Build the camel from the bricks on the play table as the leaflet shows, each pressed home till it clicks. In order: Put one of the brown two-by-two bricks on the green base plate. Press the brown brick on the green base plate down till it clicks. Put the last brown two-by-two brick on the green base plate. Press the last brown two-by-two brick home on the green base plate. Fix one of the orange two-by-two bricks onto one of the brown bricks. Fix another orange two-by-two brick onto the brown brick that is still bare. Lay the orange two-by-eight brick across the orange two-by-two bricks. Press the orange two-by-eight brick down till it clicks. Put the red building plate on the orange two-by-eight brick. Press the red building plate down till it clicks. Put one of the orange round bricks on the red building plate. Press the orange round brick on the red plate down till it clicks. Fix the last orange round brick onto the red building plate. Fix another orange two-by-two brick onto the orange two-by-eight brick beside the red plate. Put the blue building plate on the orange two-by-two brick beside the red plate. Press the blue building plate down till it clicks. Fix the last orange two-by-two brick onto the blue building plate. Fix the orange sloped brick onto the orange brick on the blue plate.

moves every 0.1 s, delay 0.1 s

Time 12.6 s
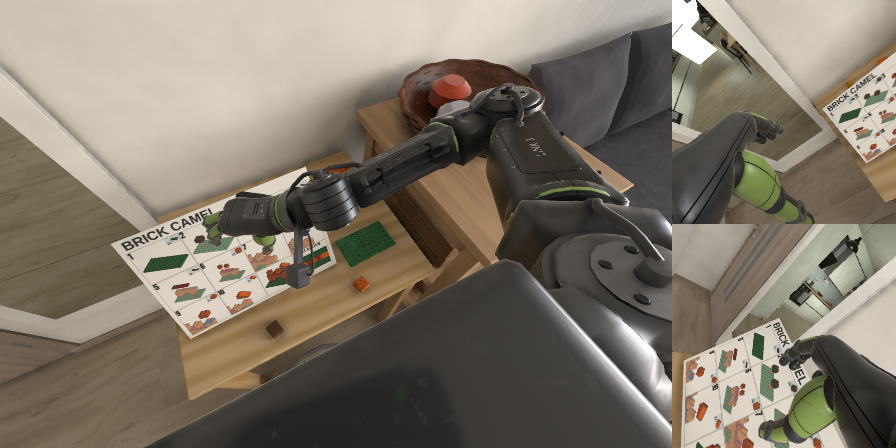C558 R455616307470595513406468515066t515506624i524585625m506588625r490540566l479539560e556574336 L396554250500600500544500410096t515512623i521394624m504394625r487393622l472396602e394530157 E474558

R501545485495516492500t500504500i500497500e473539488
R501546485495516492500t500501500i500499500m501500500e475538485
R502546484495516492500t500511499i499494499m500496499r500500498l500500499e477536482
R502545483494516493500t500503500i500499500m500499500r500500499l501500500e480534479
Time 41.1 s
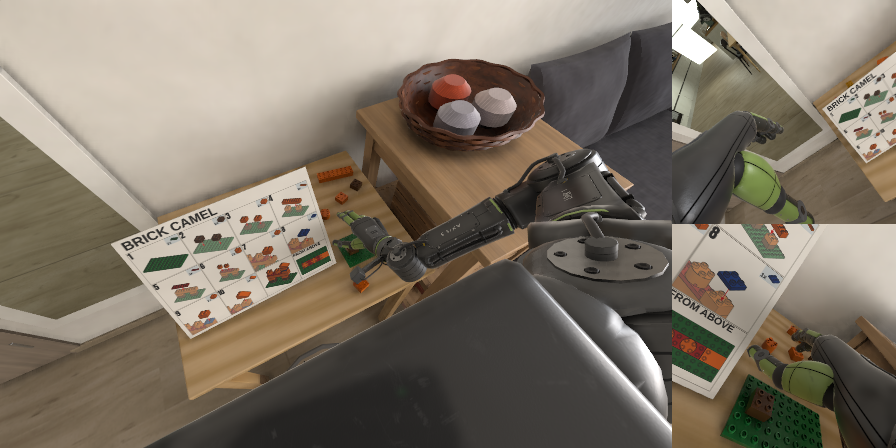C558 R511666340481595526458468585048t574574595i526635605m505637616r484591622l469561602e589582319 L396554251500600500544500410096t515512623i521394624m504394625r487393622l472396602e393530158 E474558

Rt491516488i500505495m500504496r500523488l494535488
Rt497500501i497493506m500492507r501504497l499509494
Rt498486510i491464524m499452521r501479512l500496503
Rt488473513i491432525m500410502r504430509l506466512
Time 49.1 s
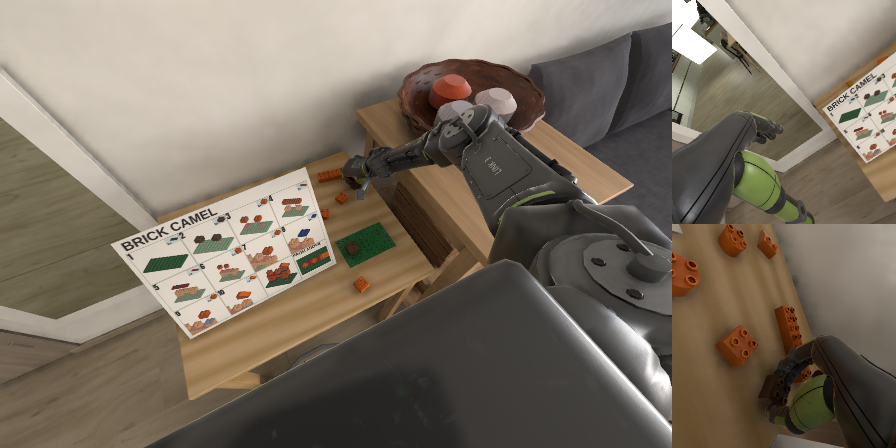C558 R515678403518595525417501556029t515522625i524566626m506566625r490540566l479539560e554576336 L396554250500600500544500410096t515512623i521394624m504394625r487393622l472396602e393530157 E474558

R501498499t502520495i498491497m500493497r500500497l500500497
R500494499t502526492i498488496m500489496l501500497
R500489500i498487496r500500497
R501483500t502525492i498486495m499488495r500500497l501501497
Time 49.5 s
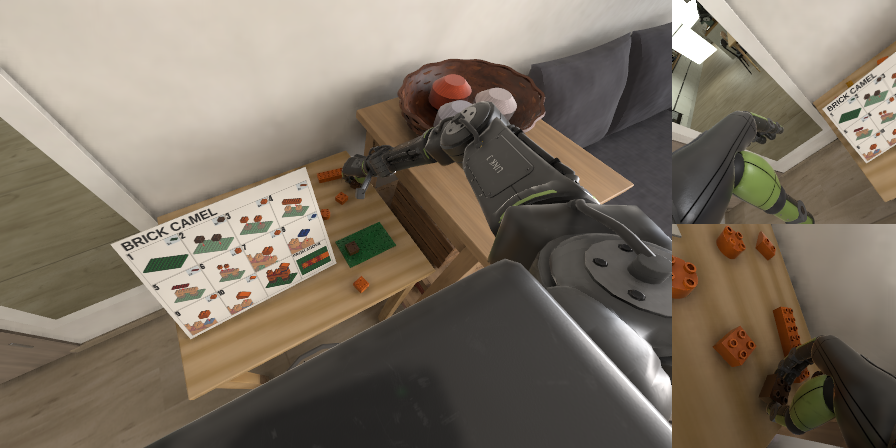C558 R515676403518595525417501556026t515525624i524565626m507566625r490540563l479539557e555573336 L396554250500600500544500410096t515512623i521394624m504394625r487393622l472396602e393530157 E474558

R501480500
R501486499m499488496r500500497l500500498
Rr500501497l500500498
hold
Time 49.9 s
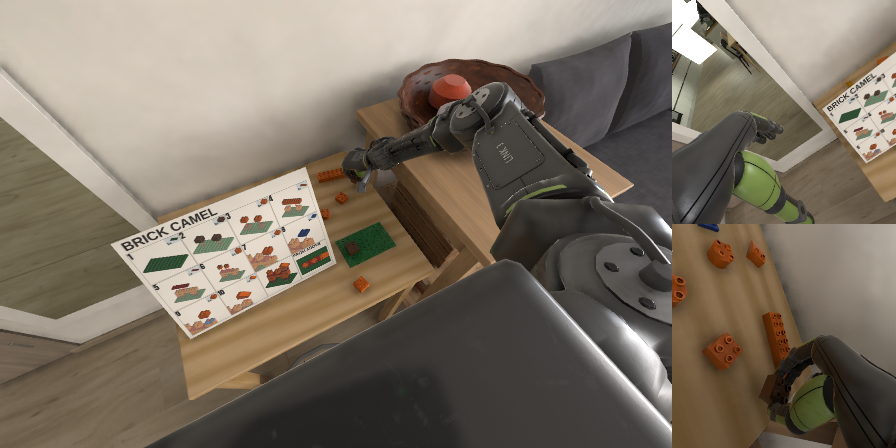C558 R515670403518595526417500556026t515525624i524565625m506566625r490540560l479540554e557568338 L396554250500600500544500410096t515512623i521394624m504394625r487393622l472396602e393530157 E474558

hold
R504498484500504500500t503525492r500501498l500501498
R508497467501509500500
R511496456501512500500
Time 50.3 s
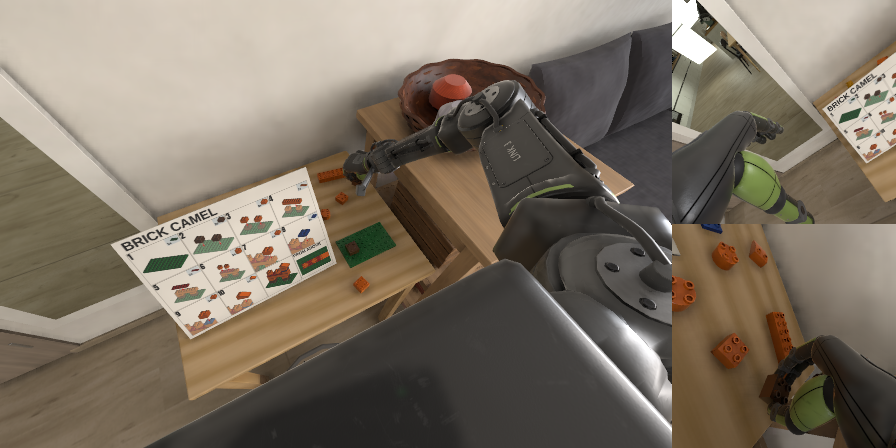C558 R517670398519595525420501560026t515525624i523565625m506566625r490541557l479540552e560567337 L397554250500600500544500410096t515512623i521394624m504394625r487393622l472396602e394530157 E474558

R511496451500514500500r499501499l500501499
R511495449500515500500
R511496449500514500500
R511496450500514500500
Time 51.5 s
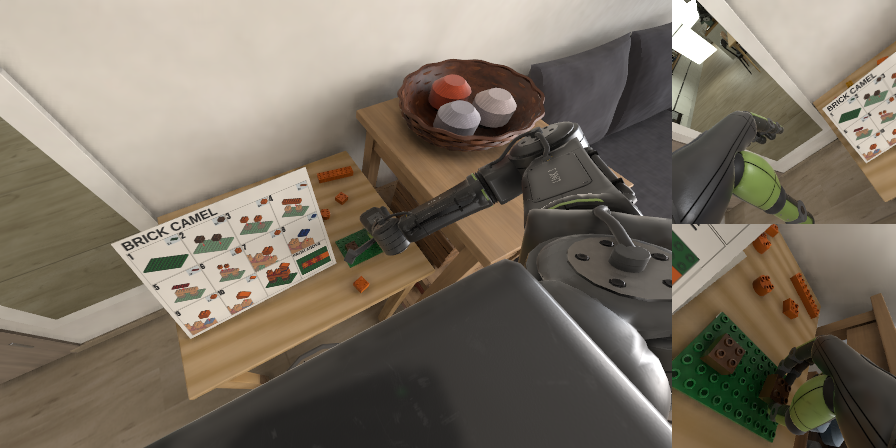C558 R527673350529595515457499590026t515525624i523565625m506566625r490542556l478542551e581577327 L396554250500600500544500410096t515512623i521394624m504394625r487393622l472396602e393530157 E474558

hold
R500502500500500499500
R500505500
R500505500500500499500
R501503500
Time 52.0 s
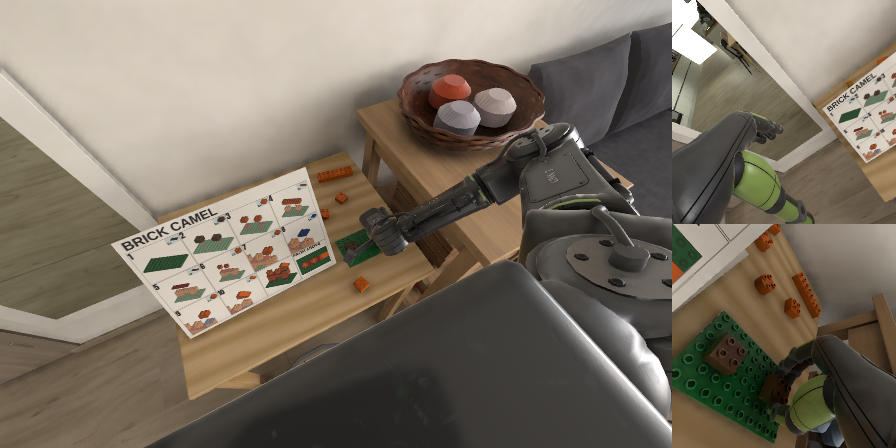C558 R527675350530594515457500590026t515525624i523565625m506566625r490542556l478542551e580578327 L396554250500600500544500410096t515512623i521394624m504394625r487393622l472396602e393530158 E474558

R501503500
R500503500
hold
hold
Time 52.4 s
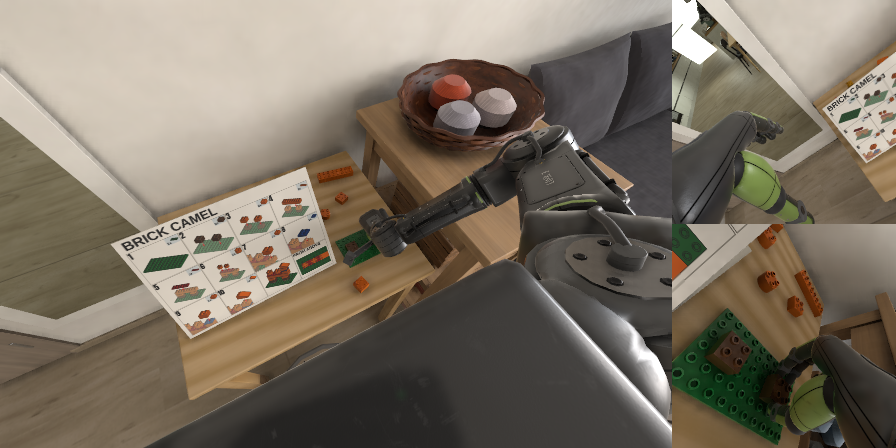C558 R527676350531594515457500590026t515524624i523565625m506566625r490542556l478542551e579578327 L396554250500600500544500410096t515512623i521394624m504394625r487393622l472396602e393530158 E474558

hold
R500503499
R500505499
R501507499
R501509499
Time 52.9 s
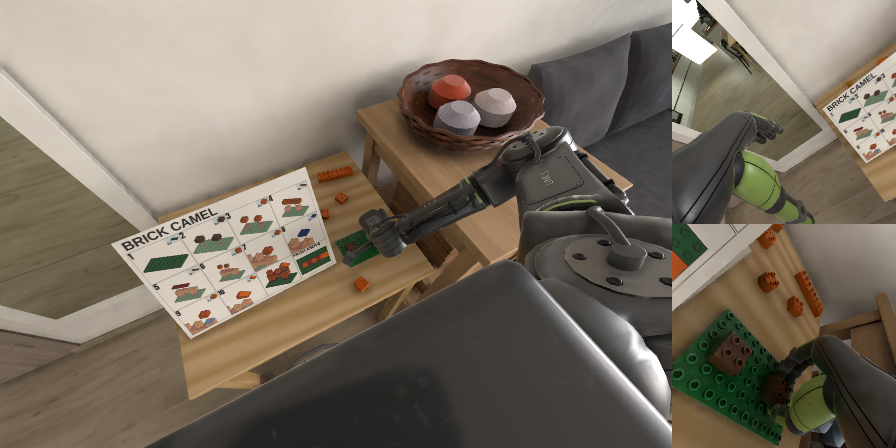C557 R527676351530594515457499590026t514524624i523564625m506565625r490542556l478542551e579579327 L396554251500600500544500410096t515512623i521394624m504394625r487393622l472396602e393530158 E474558

R501511499i499488497r500501499
R501513499
hold
hold
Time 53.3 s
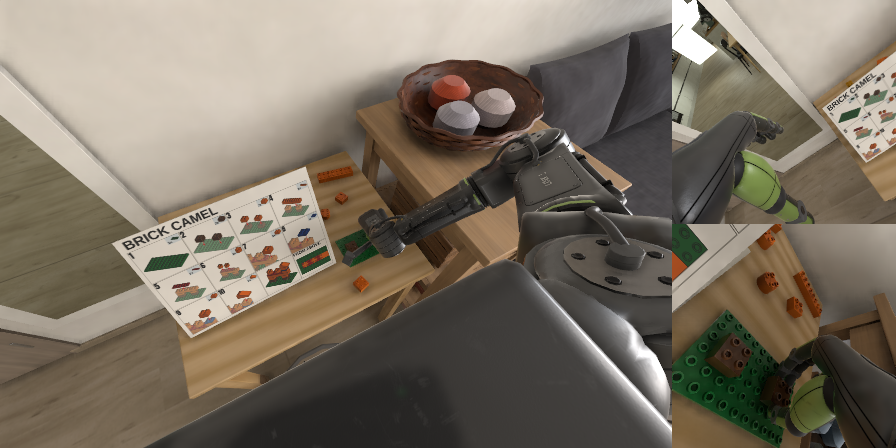C557 R527676352530594516457498590026t513522624i522562624m506563625r490543556l478542550e579580328 L396554251500600501544501410096t515512623i521394624m504394625r487393622l472396602e393530159 E474558

hold
R503506498t502515497i500495498m500496498
R503500498t500501500i500501500m500501500
R502499498t500497500i500501500m500502500
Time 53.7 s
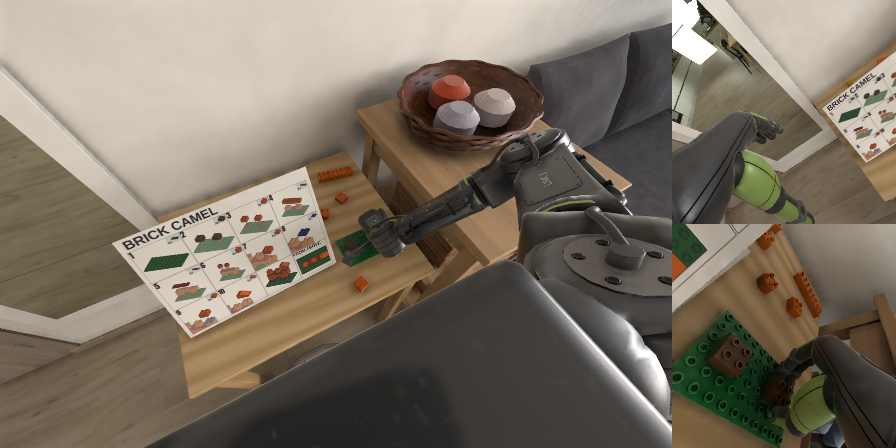C557 R527676351530594516457499590027t513522624i523564625m506565625r490543556l478542550e580579327 L396554251500600500544500410096t515512623i521394624m504394625r487393622l472396602e393530158 E474558

R501498499t499495500i499503500m500503500
R501496499t500490500i500512500m500512500r500499502l500499501
R501493499t501490500i500516500m500514500r501497503l501498505e500495502
R501489500t502496500i501512500r500498506l500499504
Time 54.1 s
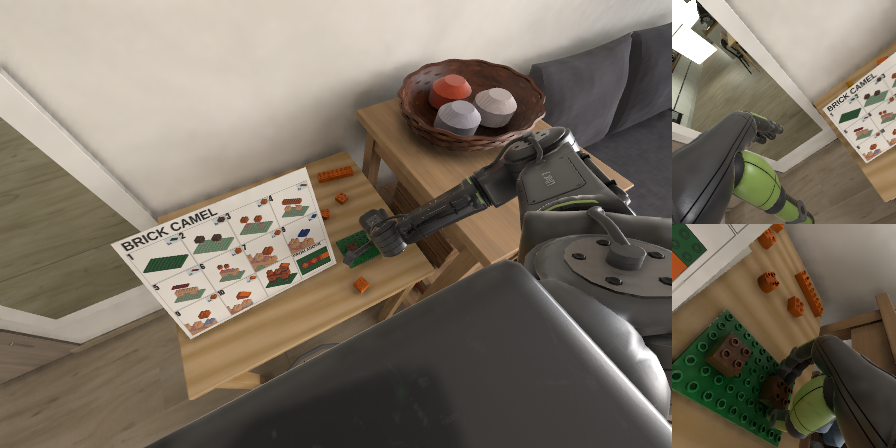C558 R527675350530594515457500590043t513514624i522572625m506573625r490542557l478541551e580578327 L396554250500600500544500410096t515512623i521394624m504394625r487393622l472396602e393530158 E474558

R501487501500500501500i501505500r500499504l501498504
R502489500502500507500t501502500m501501500l501499504
R503492499503499513500r500500502l501499504
R505493498504498516500r500500502l500501503
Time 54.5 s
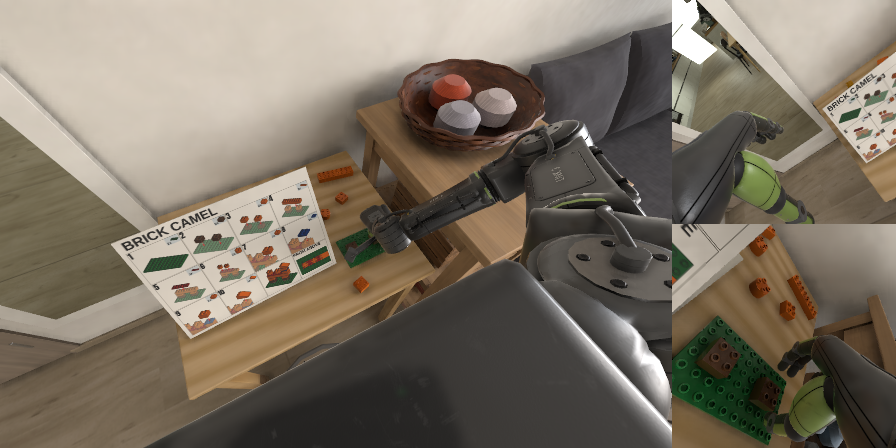C558 R527671350526595516457497590053t515513624i523580625m506580625r490540561l479539556e583575326 L396554250500600500544500410096t515512623i521394624m504394625r487393622l472396602e393530157 E474558

R505493498504498517500r500500502l500500502
R504494498504499517500r500500502l500500501
R504494498504499516500r500500502
R505494498504498516500r500500502
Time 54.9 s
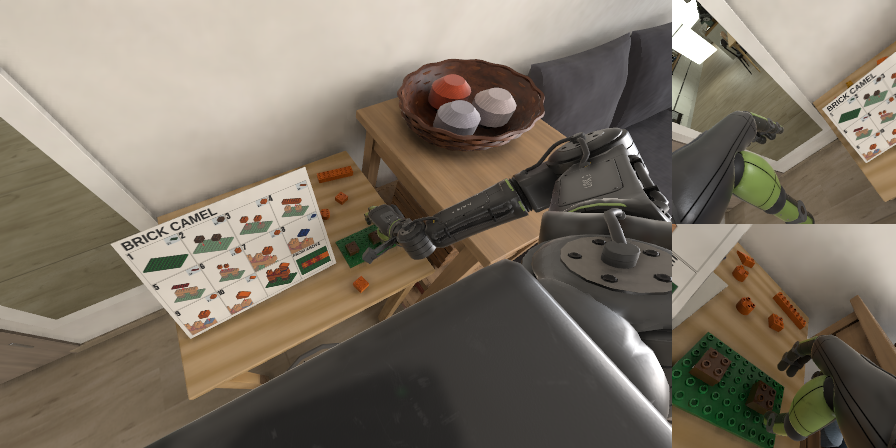C558 R528668350499597523458479588052t515513624i523580625m507580625r490540564l478539559e595574318 L396554251500600500544500410096t515512623i521394624m504394625r487393622l472396602e393530158 E474558

R504494499504498515500
R502497499502499509500
hold
hold
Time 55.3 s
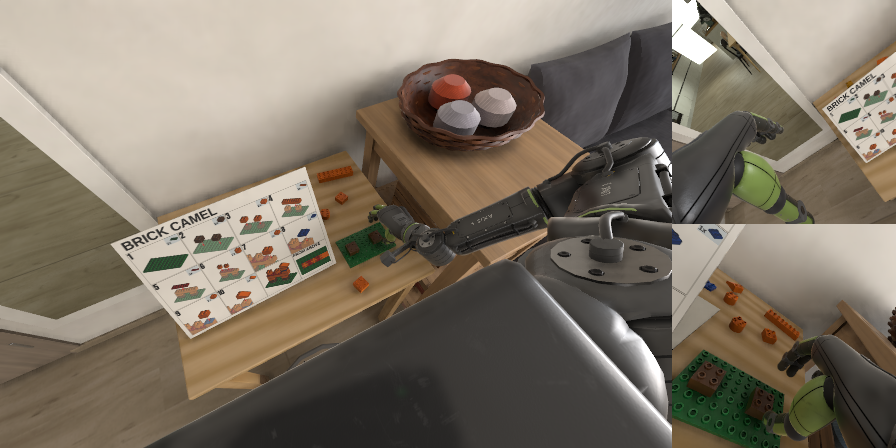C558 R529666349482595527460468586052t515513624i523580625m507580625r490540566l479539560e599573315 L396554251500600500544500410096t515512623i521394624m504394625r487393622l472396602e393530158 E474558

hold
hold
hold
Rt516508501i501511500m500505501r500500501
Rt541528494i502530495m500523502r500500517l500499504
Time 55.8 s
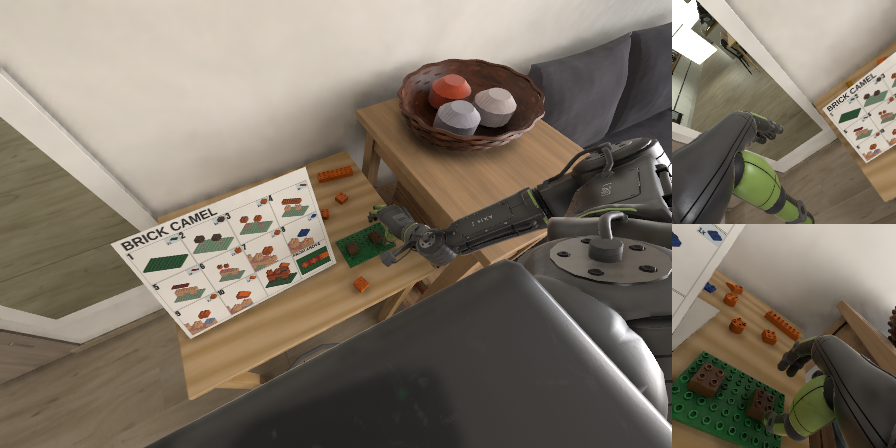C558 R529666349482595527460468586052t516513624i523581625m507580625r490540566l479539560e599573314 L396554251500600500544500410096t515512623i521394624m504394625r487393622l472396602e393530158 E474558

Rt552550478i503551481m499546496r496527548l497508529
Rt536565461i502547475m498559481r493578546l487543544
Rt496567455i501526483m498547476r493597514l479573526
Rt484544468i500510492r497575483l484570498
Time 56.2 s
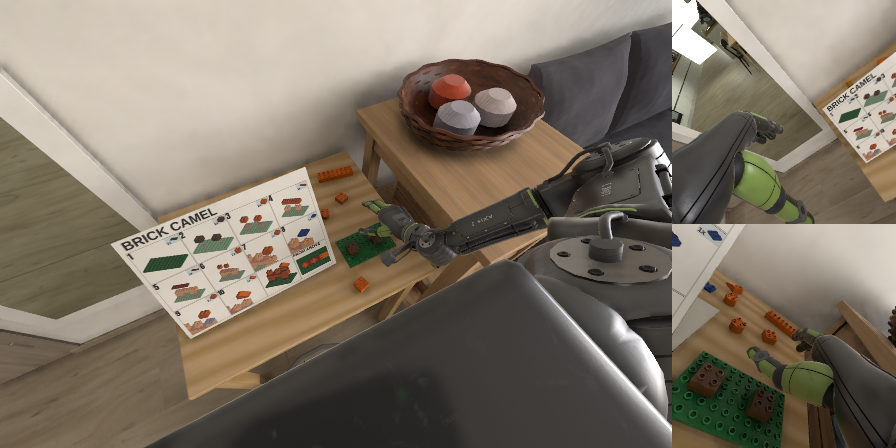C558 R529666349482595527460468586042t572584588i527637603m505644611r483611619l465579605e599573314 L396554251500600500544500410096t515512623i521394624m504394625r487393622l472396602e393530158 E474558

Rt489517487i500506494m499505495r500524488l494537486
Rt500498502i496493506m499493506r500503497l500514489
Rt499485511i491464524m499456521r501475514l501498501
Rt489472514i491430528m500411504r503433510l507462514
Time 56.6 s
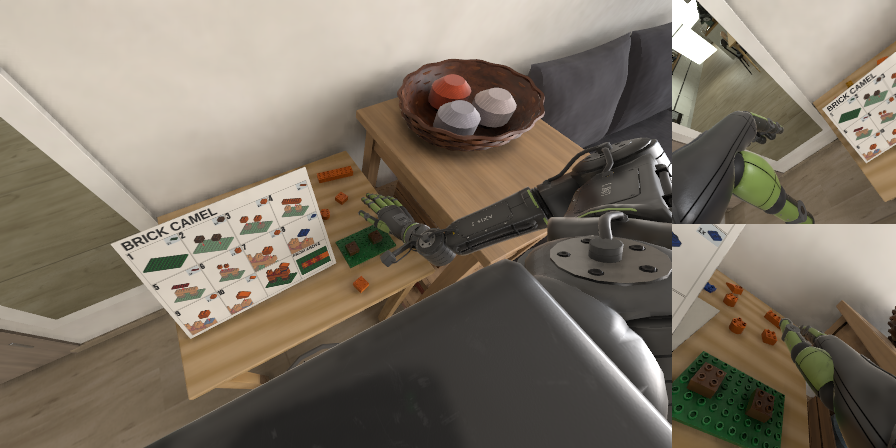C558 R529666349482595527460468586020t559597580i522629611m504636616r483631609l460617590e599573315 L396554251500600500544500410096t515512623i521394624m504394625r487393622l472396602e393530158 E474558

Rt476461507i495425516m502408466r506410476l515427496
Rt468459495i499444501m503443454r506432452l515432467
Rt476470492i501474496r503473455l504463458
Rt488484495i501490498r501496479l505491476
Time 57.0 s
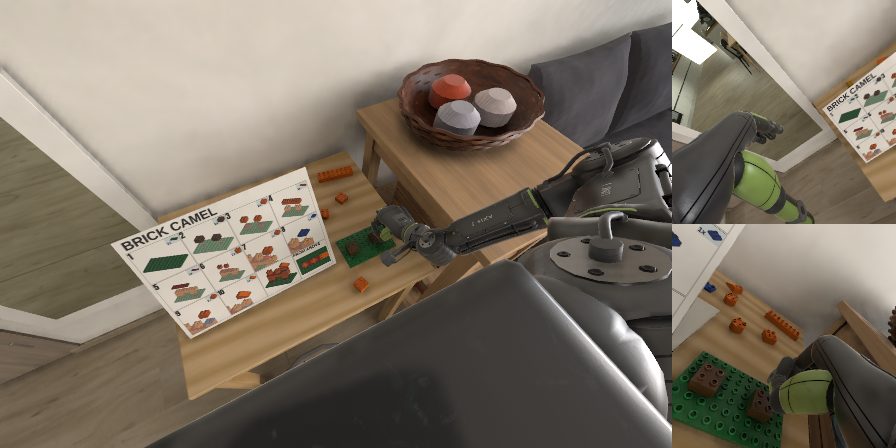C558 R529666349482595527460468586000t529551583i516553626m506544581r490540574l474538569e599573314 L396554251500600500544500410096t515512623i521394624m504394625r487393622l472396602e393530158 E474558

Rt495496497i501496499m500499494r500500492l504500494
R501500499500500501500t498498499i500497499m500500495l502501497
R502505499l501501497
R502511499t498498500e494505504
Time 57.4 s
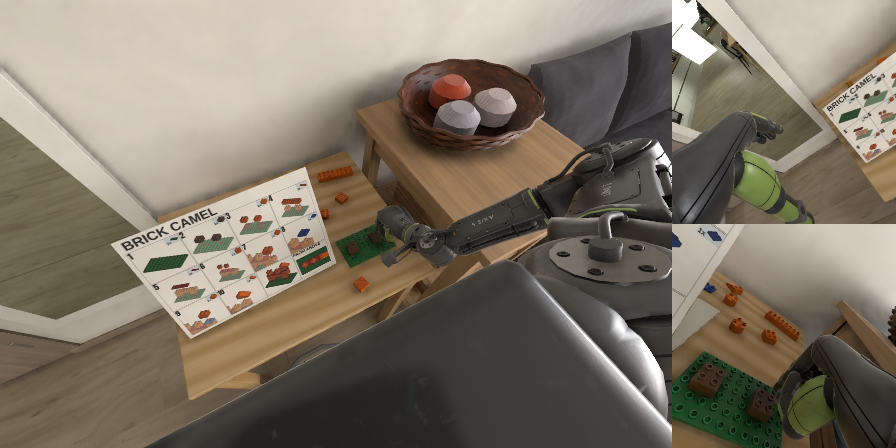C558 R529667349481595527461468586000t523545581i517549625m506544575r490540566l478539561e599574314 L396554251500600500544500410096t515512623i521394624m504394625r487393622l472396602e393530158 E474558

R500512499t498499500
R500510500
R500510499
R499511500
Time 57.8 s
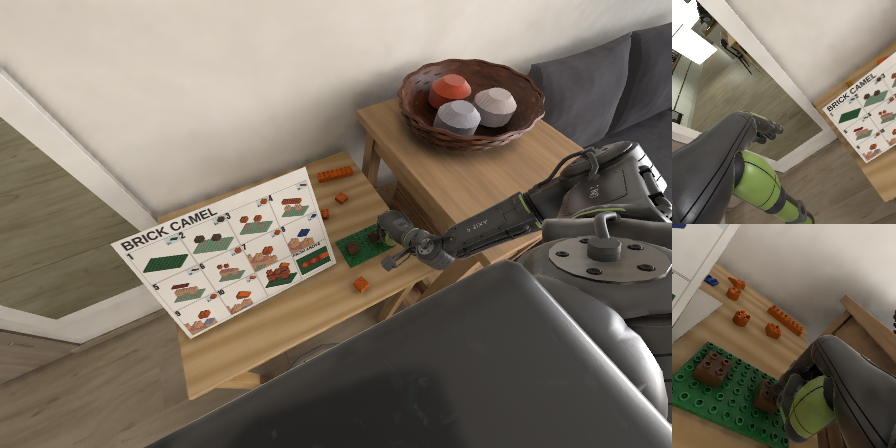C558 R529672349481594527461468586000t521544581i517548625m506544575r490540566l478539560e596577316 L396554250500600500544500410096t515512623i521394624m504394625r487393622l472396602e393530158 E474558

R500512500i500499500
R501513499500501500500
R502512498
hold
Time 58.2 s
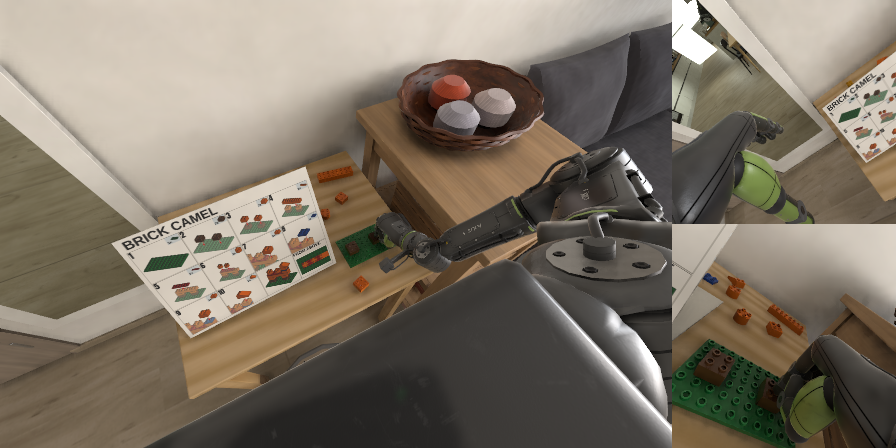C557 R529674350480594529462466586000t521544581i517547624m506544575r490540566l478539560e595579317 L396554251500600501544501410096t515512623i521394624m504394625r487393622l472396602e393530159 E474558

R501511499i500502501
hold
R501510498
R501503499
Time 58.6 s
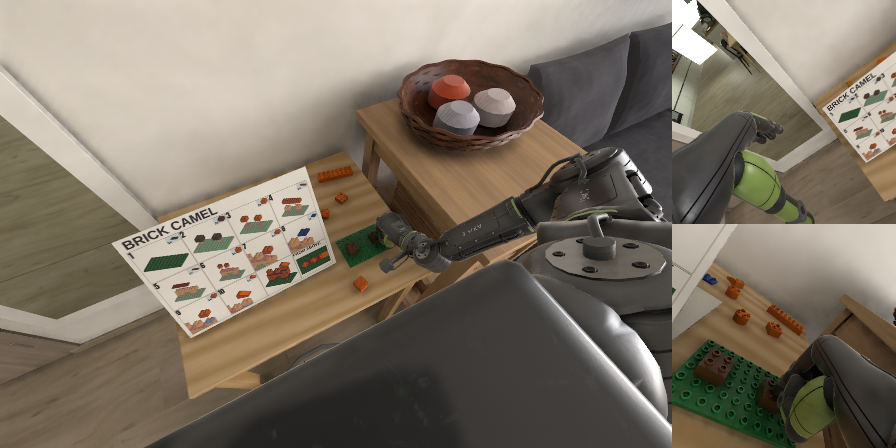C557 R529674350480594529462465586000t521544581i517547624m506544575r490540566l478539560e595579317 L396554251500600500544500410096t515512623i521394624m504394625r487393622l472396602e393530159 E474558

R501496499
R501490501
R500484500
R500479500i500499500
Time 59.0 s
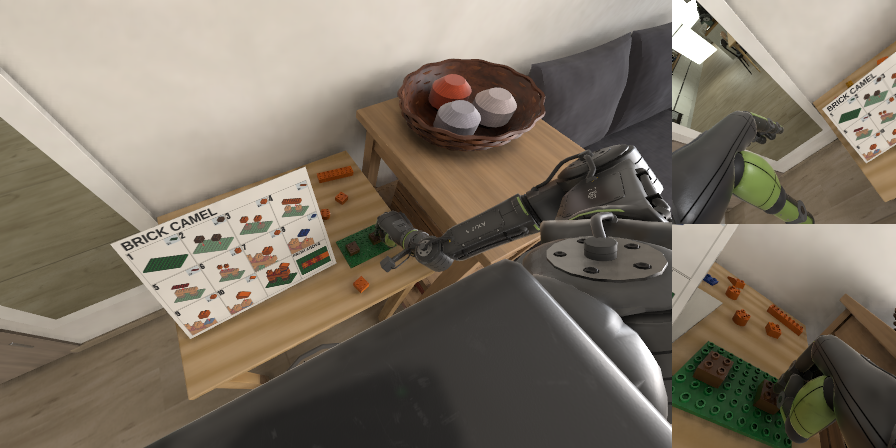C558 R529671349481594527462467586000t521544581i517549625m506544575r490540566l478539560e597577315 L396554250500600500544500410096t515512623i521394624m504394625r487393622l472396602e393530157 E474558

R500477500
R501485500e505488500
R500494500e501495501
hold
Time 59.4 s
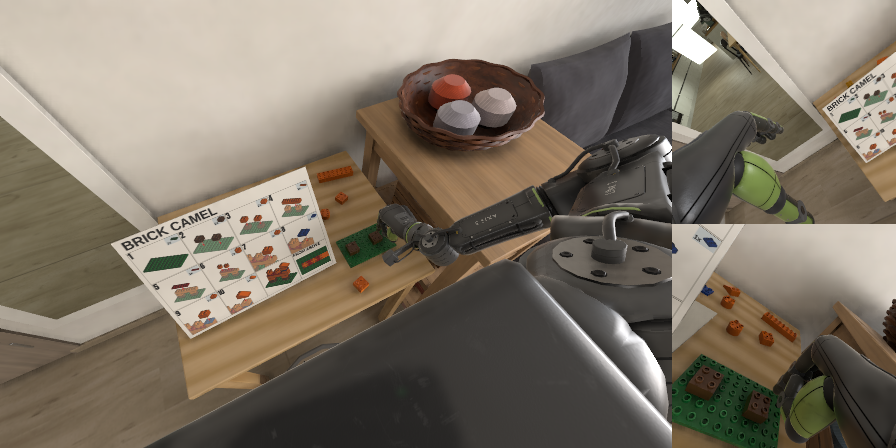C558 R529664349481594527462467586000t521544581i518547624m506544574r490540566l478539560e600572314 L396554251500600500544500410096t515512623i521394624m504394625r487393622l472396602e393530158 E474558

hold
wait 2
Rt500500501i499504501
Rt499500514i499518504m499501511
Rt497484536i499537504m498514534
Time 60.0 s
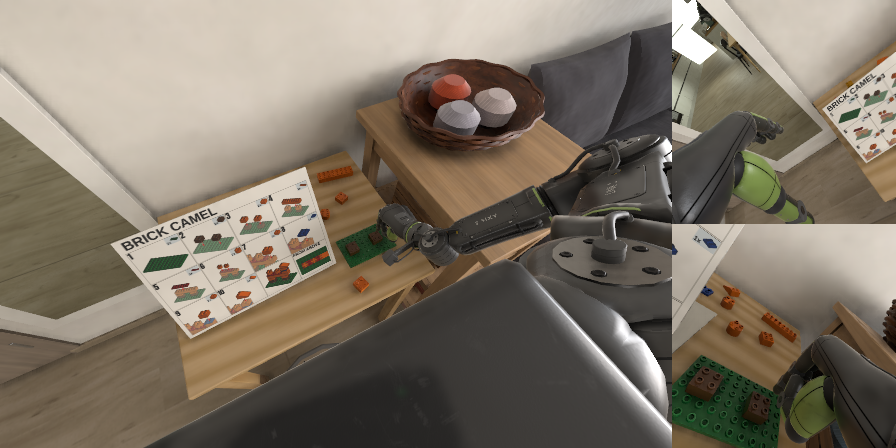C558 R529664349481594527462467586000t521544584i517551625m506543577r490540566l478539560e600572314 L396554251500600500544500410096t515512623i521394624m504394625r487393622l472396602e393530158 E474558

Rt495455541i503549501m499537547
Rt496446525i506539497m501557536l501500500
Rt498462507i506526495m502542516
Rt499483498i504513496m502527501
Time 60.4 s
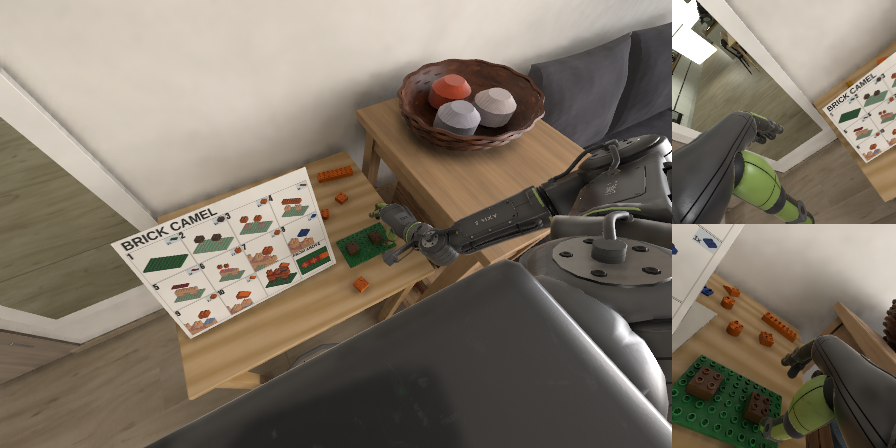C558 R529664349481594527462467586087t516494624i522597627m506595626r490540566l478539560e600572314 L396554251500600500544500410096t515512623i521394624m504394625r487393622l472396602e393530158 E474558

Rt499494499m500511499
hold
hold
R496494512494499495500t500505501i501498499m500494500
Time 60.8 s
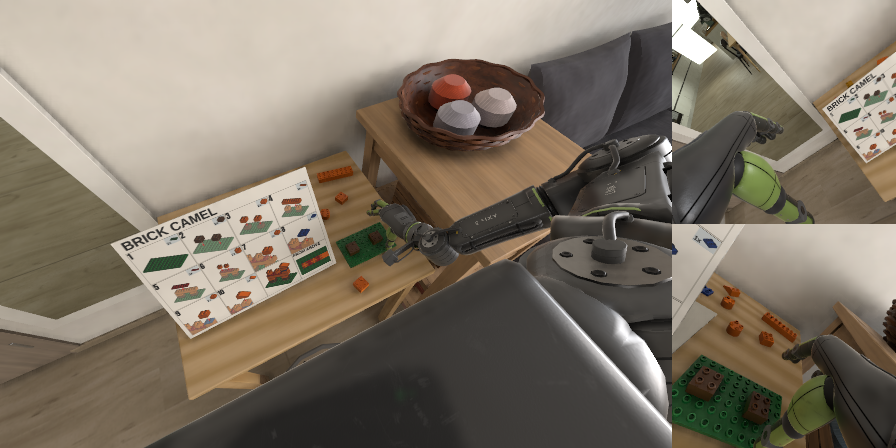C558 R529664349481594527462467586096t515488623i523601626m506606625r490540566l478539560e600572314 L396554251500600500544500410096t515512623i521394624m504394625r487393622l472396602e393530158 E474558

R491488524488498490500t500516501i501491499m500488500
R487484529486498489500t500516501m500488500
R484484530486497489500t500512500i500489500m500488500e480480523
R479483533487494490500t500512500i500488500m500488500e471475529
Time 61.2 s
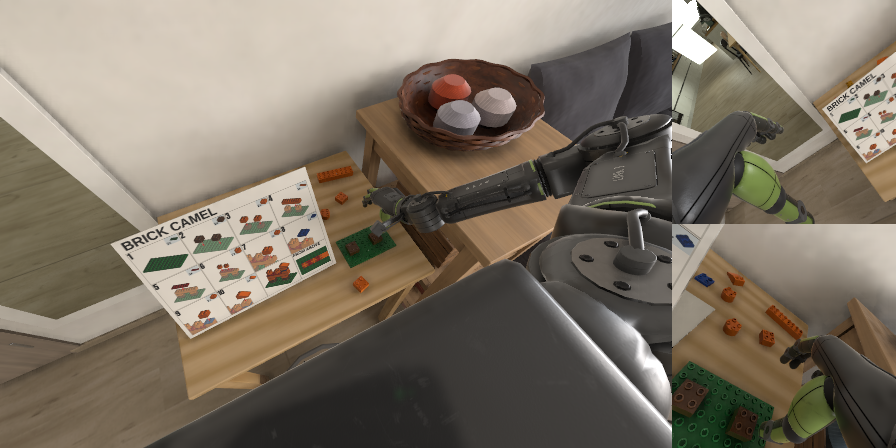C558 R524659360495600508455491589072t515504624i524591625m506592625r490540566l478539560e595564321 L396554250500600500544500410096t515512623i521394624m504394625r487393622l472396602e393530158 E474558

R474483537489491492500t500507500i500494500m500488500e463474531
R471490538491488494500t500506500i500495500m500495500e460484527
R469496537494485497500t500502500e459492523
R472503530496486499500t501514499i499491500m500495499r500500499l500501498e463498517
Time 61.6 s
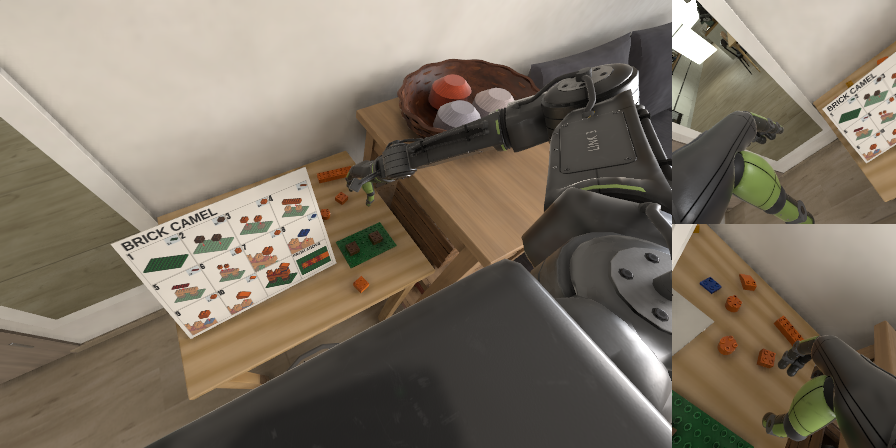C558 R512654376504600494440507580055t515512624i524582625m506582625r490540566l478539560e578557333 L396554250500600500544500410096t515512623i521394624m504394625r487393622l472396602e393530157 E474558

R478507524498488500500t500504500i500498500m500497500r501500500l500500499e466503513
R481508521498489501500t500498500m500499500r500500501l501500500e471510509
R485515518501490502500i500503500r500500501e481523503
R492523515506491504500e492534497
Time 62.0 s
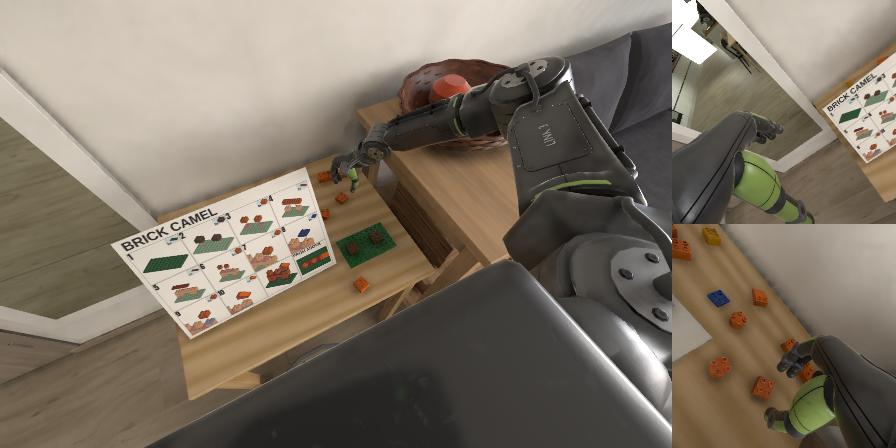C558 R503659386504600493427508568050t515515624i524580625m506580625r490540566l479539559e565562337 L396554250500600500544500410096t515512623i521394624m504394625r487393622l472396602e393530157 E474558

R500527509506494504500
R503527503504498503500
R503519499
hold
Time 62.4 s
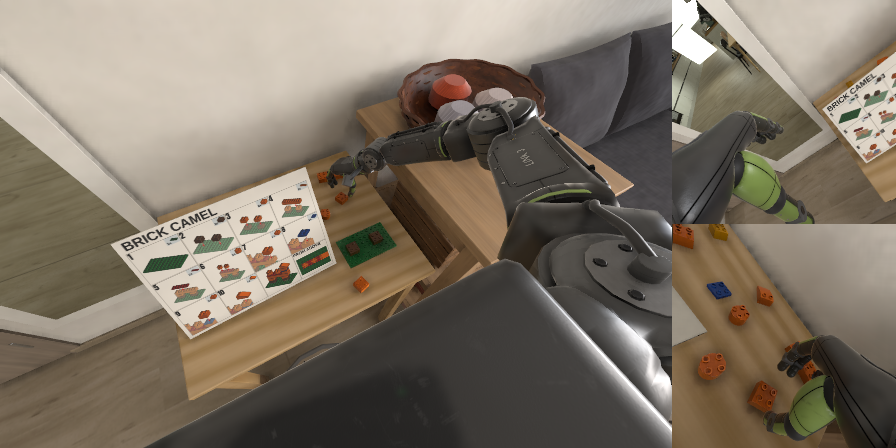C558 R503670389500600499424501565052t515513624i523580625m506580625r490540566l479539559e564573335 L396554250500600500544500410096t515512623i521394624m504394625r487393622l472396602e393531157 E474558

hold
R500499499
Rt500502500i500499500m500499500
R501505499t500506500i500495500m500495500
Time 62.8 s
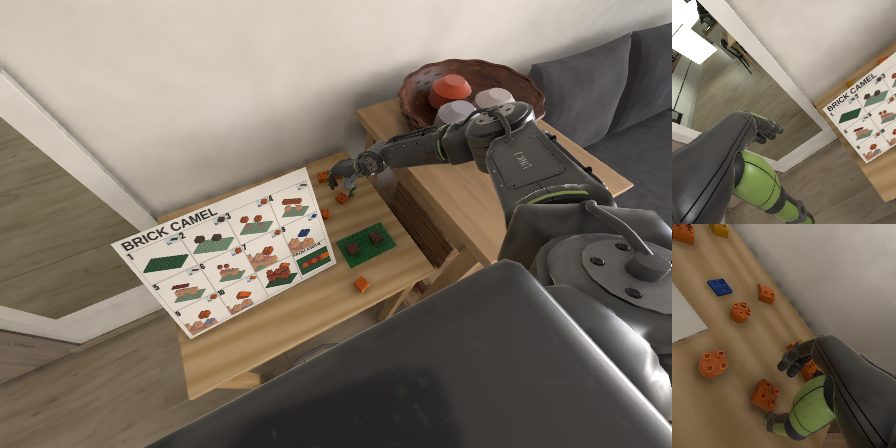C558 R503670389500600500424500565051t515514624i523580625m506580625r490540566l479539559e564574335 L396554250500600500544500410096t515512623i521394624m504394625r487393622l472396602e393530157 E474558

R501514499500500501500
R501519499t500505500i500495500m500495500
R501517499t500504500i500495500m500495500
R501510500t500504500i500495500
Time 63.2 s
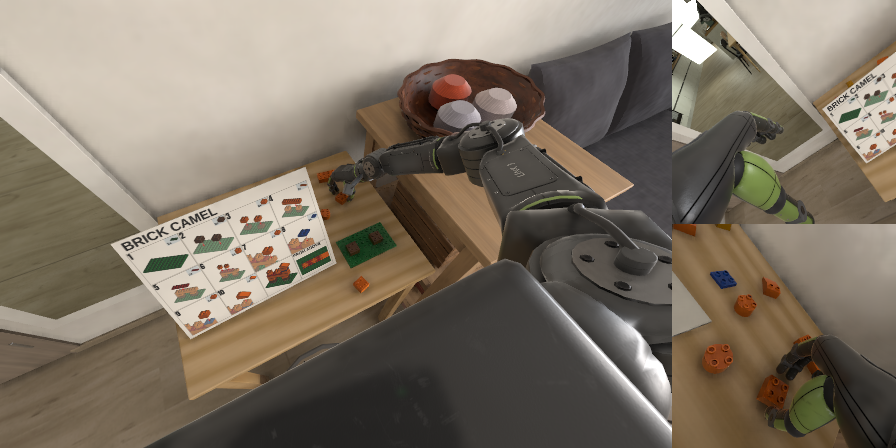C558 R503677389500600499424500565038t515520624i523573625m506574625r490540566l479539559e562581332 L396554250500600500544500410096t515512623i521394624m504394625r487393622l472396602e393530157 E474558

R500504500t500504500i500495500m500496500
Rt500504500i500495500m500496500
Rt500504500i500495500m500496500
Rt500504500i500495500m500496500
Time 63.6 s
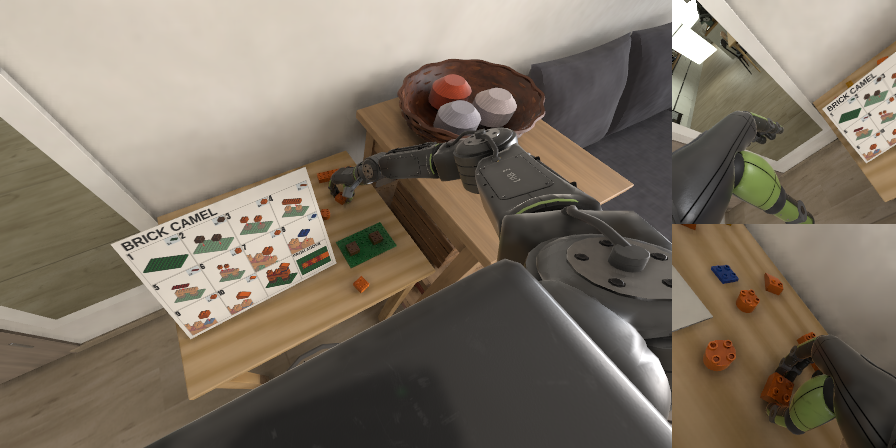C558 R503679389500600500424500565030t515524625i523568626m506569625r490540566l479539559e561583332 L396554250500600500544500410096t515512623i521394624m504394625r487393622l472396602e393531157 E474558

Rt500499500i500501500m501498500
Rt501510498i500495499m500497499r500500499l500500499
R501499499t502520494i499491497m500493497r500500497l500500497
R501496499t502526492i498487496m499490496
R500491500r500500497l501500497
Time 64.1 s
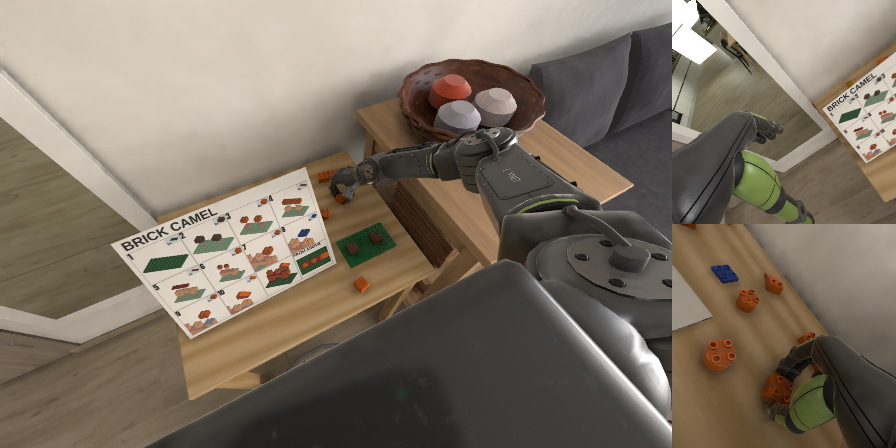C558 R503678389500600500424500565026t515526624i524567625m506567625r490540564l479539557e562582332 L396554250500600500544500410096t515512623i521394624m504394625r487393622l472396602e393530157 E474558

R500484500i498487496m500488496r500500497
R500480499r500500497l501501498e503477508
R501483499r500500497l500500498e502480507
R501491499e501491503
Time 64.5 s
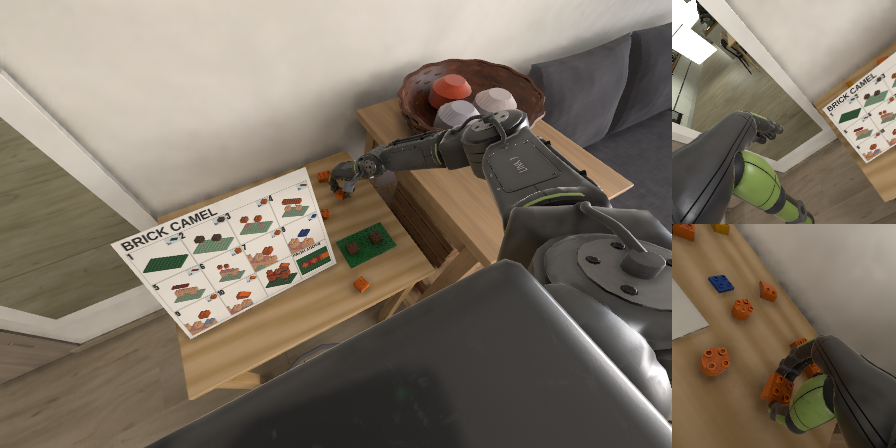C558 R503671389499600500424500565026t515526624i523567625m507567625r490540560l479540554e563574335 L396554250500600500544500410096t515512623i521394624m504394625r487393622l472396602e393530157 E474558

Rm499489496r500501497l500500498e501499500
hold
hold
R497493497501501500500r500501499l500501499e498492503
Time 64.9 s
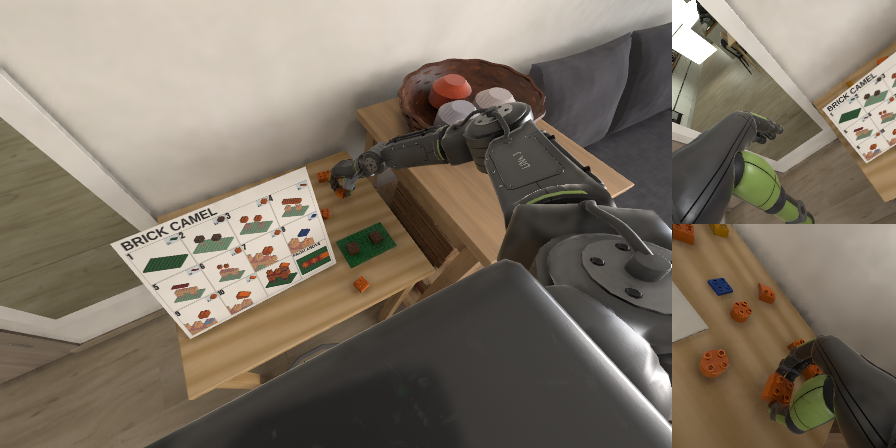C558 R503671389500600500424500565026t515526624i523567625m506567625r490541558l479540552e563574335 L396554250500600500544500410096t515512623i521394624m504394625r487393622l472396602e393530157 E474558

R493485493500503500500e499483505
R489480490500504500500e504485503
R489478483499505500500r499501499l500501499e516496497
R490472475500507500500e527503491
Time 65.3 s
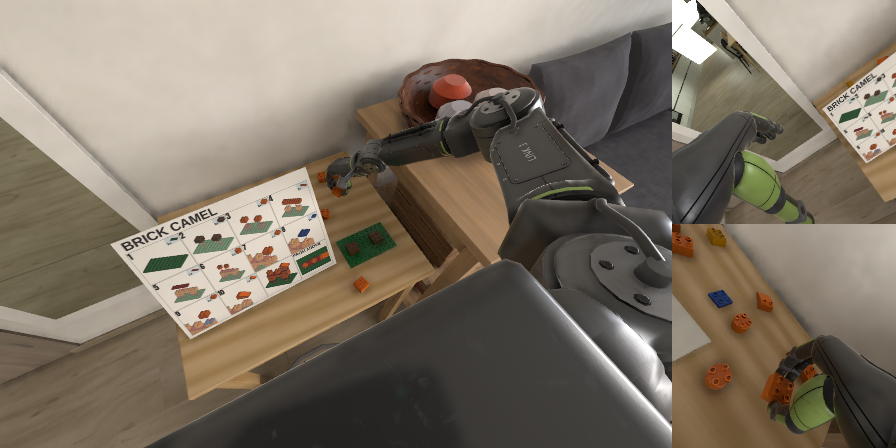C558 R499663384499600499427500569026t515526624i523567625m506567625r490541557l478541552e567569335 L396554250500600500544500410096t515512623i521394624m504394625r487393622l472396602e393531157 E474558

R497471467500509500500e531504488
R509479460500509500500e534503485
R520491455500508500500e535504482
R524497453500507500500e533503481
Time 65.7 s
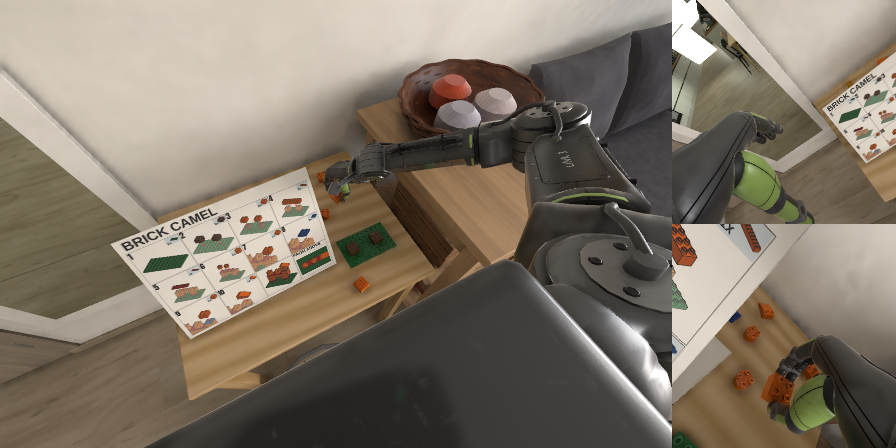C558 R502655367500600500437500578026t515526624i523567625m506567625r490542556l478541551e582571329 L396554250500600500544500410096t515512623i521394624m504394625r487393622l472396602e393531158 E474558

R525500452500507500500e531503480
R525502451499507500500e527503480
R521507454499508501500e519506483
R509520465499510501500e502516492
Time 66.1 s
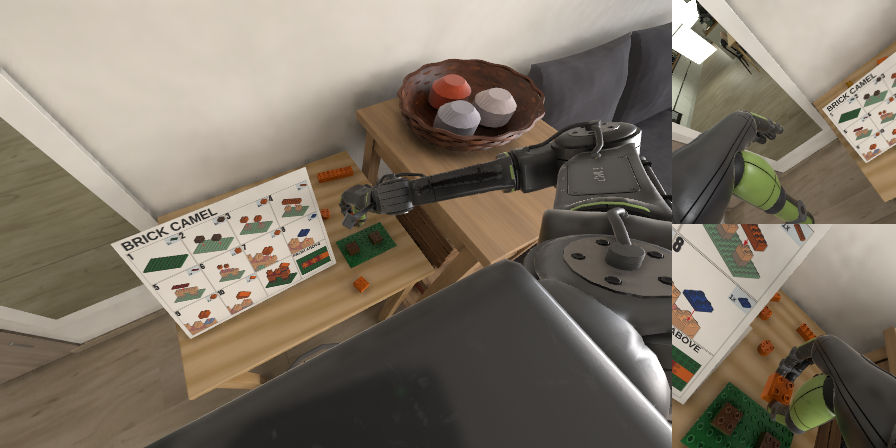C558 R511656347499600500446499584026t515526624i523567625m506567625r490542556l478541551e593573320 L396554251500600500544500410096t515512623i521394624m504394625r487393622l472396602e393531158 E474558

R499530476499510500500
R496530488500507499500
R497524495
R499512499
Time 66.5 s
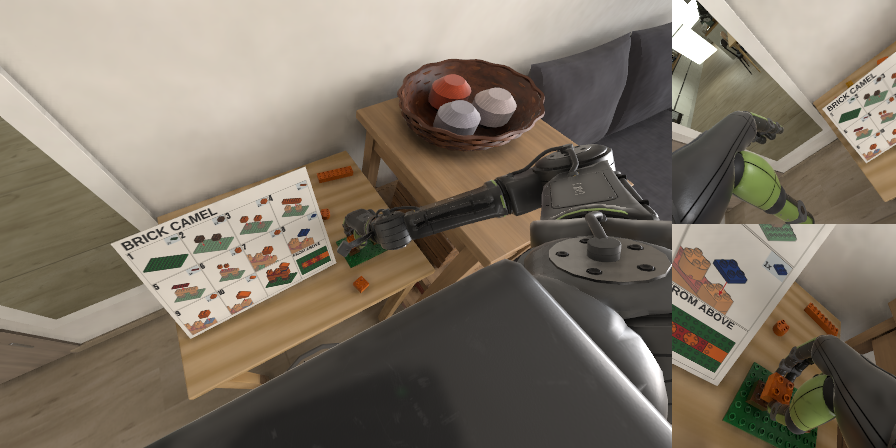C558 R511668340499600500456500590026t515526624i523567625m506567625r490542556l478541551e589582320 L396554250500600500544500410096t515512623i521394624m504394625r487393622l472396602e393531158 E474558

hold
hold
hold
R500502500
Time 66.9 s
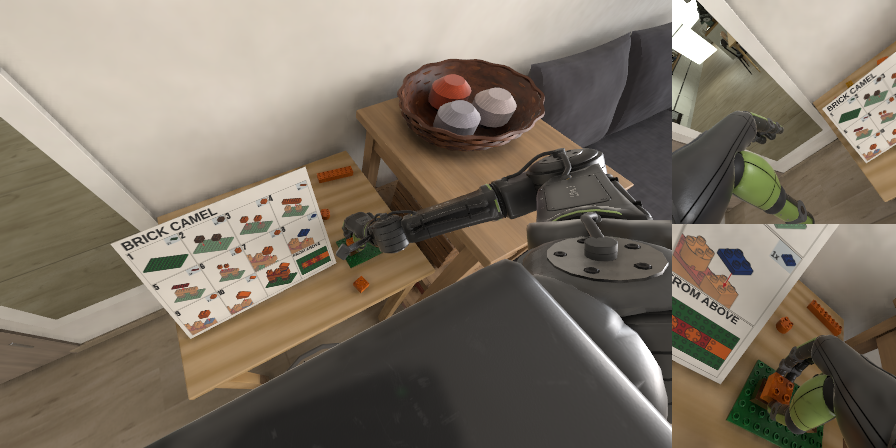C558 R511669340500600500455500589026t515526624i523567625m506567625r490542556l478541551e588582320 L396554251500600500544500410096t515512623i521394624m504394625r487393622l472396602e393531158 E474558

R499505500
R499505500
R500504500
R500503500
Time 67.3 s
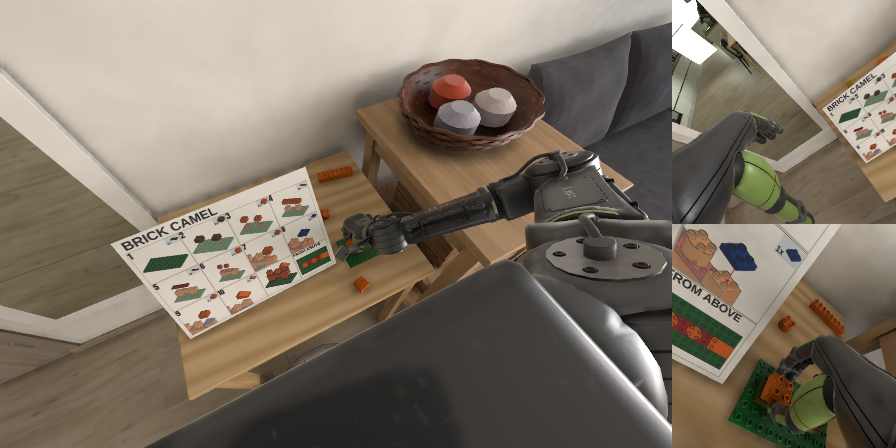C558 R511671340500600500455500589026t515526624i523567625m506567625r490542556l478541551e588583320 L396554250500600500544500410096t515512623i521394624m504394625r487393622l472396602e393531158 E474558

R500502499
R500501499
hold
hold
R501503500
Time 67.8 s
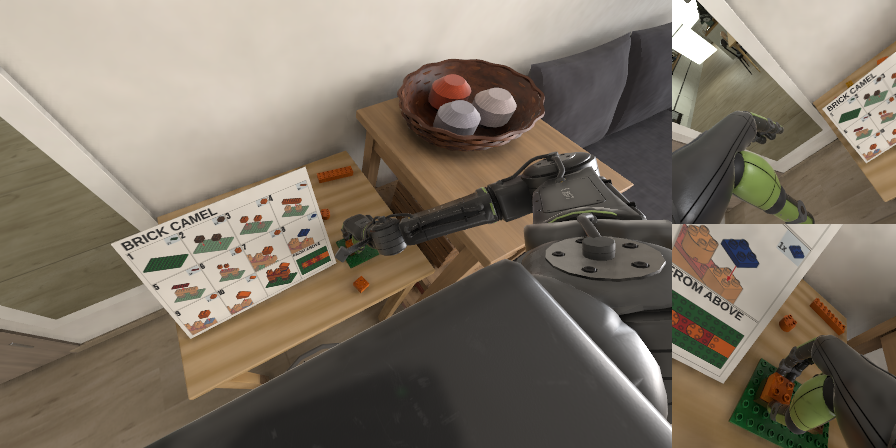C558 R510672340500600500455500589026t515526624i523567625m506567625r490542556l478541551e587584320 L396554251500600500544500410096t515512623i521394624m504394625r487393622l472396602e393531158 E474558

R501505500
R501507499
R501509499500500500500
R501510500
